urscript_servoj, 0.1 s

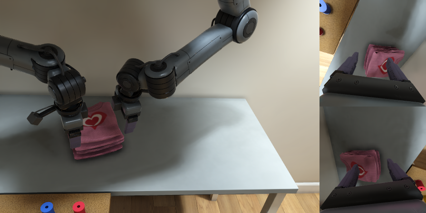R joints 14 36 -111 112 60 -69 -45, 155 -103 949, 35 3 -94, -93 -7 -35, 81. L joints 34 22 -114 110 -45 -84 72, 142 63 948, 35 2 -94, 93 7 35, 82. Torso joints 782. Base. Camera -500 76 1476, 74 -34 -57, -38 -92 6
servoj([0.2471, 0.6211, -1.9310, 1.9627, 1.0480, -1.1981, -0.7915]) # right
rq_move(34) # right
servoj([0.5922, 0.3804, -1.9957, 1.9150, -0.7898, -1.4648, 1.2534]) # left
rq_move(34) # left
set_torso([0.782])
set_base([0.000, 0.000, 0.0000])

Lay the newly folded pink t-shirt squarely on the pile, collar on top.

servoj([0.2425, 0.6655, -1.8903, 2.0310, 0.9897, -1.2439, -0.7854]) # right
rq_move(30) # right
servoj([0.5343, 0.4557, -1.8866, 1.9781, -0.8389, -1.4596, 1.1950]) # left
rq_move(30) # left
set_base([0.000, 0.000, -0.0003])
